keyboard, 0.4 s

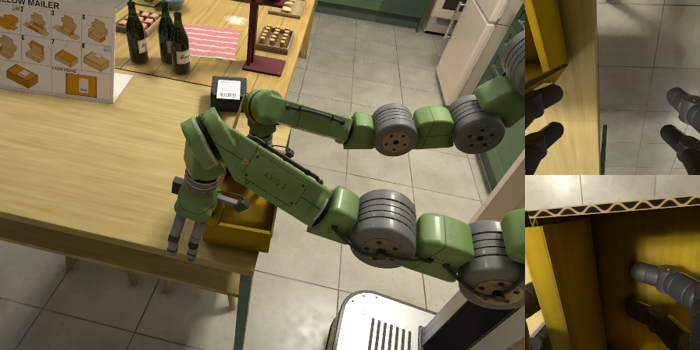R 47 744 739, 0 100 4, -21 4 -98, 39, tips 18 -32 147, 18 23 142, -18 18 143, -18 -29 147. L -87 613 455, -15 99 4, -21 1 -98, 87, tips 18 53 146, 18 -50 147, -18 -52 147, -18 53 146. Base. Camera 1538, 6 70 71, 100 -9 0

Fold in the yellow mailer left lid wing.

R> z10 L> d39 w41 i1 j2 z5 index 0 -3 0
